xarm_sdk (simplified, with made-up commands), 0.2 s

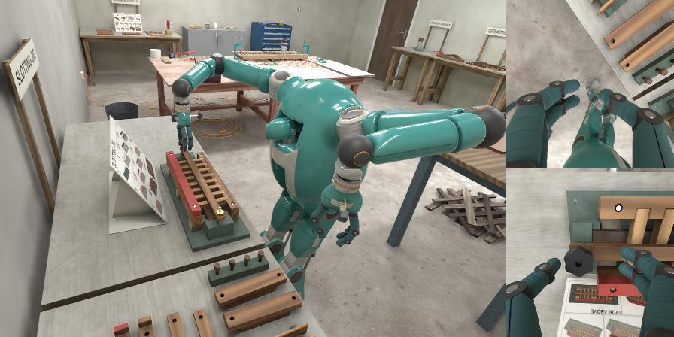R 443 -286 135, 0 0 -100, -5 100 0, 77, tips 0 -47 146, 12 47 147, -12 47 147. L 259 469 213, 0 0 -100, 76 -65 0, 25, tips 0 22 146, 12 -21 147, -12 -21 146. Base. Camera 710 883 721, -40 -76 -51, -90 42 8
right.set_servo_cartesian([442.5, -286.4, 135.5, -179.8, 0.1, -177.0])
right.set_gripper_position(520)
right.move_thumb(0.0, -47.3, 146.0)
right.move_index(11.5, 46.9, 146.6)
right.move_middle(-11.5, 47.1, 146.7)
left.set_servo_cartesian([258.7, 469.3, 213.1, -179.8, 0.0, 49.6])
left.set_gripper_position(171)
left.move_thumb(0.0, 21.6, 145.5)
left.move_index(11.5, -21.0, 146.9)
left.move_middle(-11.5, -20.7, 146.4)
base.move(0.0, 0.0, 0.0)

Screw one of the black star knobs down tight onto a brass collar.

right.set_servo_cartesian([442.8, -293.8, 135.4, -179.7, 0.1, -167.5])
right.set_gripper_position(521)
right.move_thumb(0.0, -47.6, 146.0)
right.move_index(11.5, 46.9, 146.9)
right.move_middle(-11.5, 46.4, 146.7)
left.set_servo_cartesian([258.8, 469.5, 213.2, -179.8, 0.0, 49.6])
left.move_thumb(0.0, 21.5, 145.1)
left.move_index(11.5, -20.9, 147.0)
left.move_middle(-11.5, -20.3, 146.3)
base.move(-0.1, 0.0, 0.0)
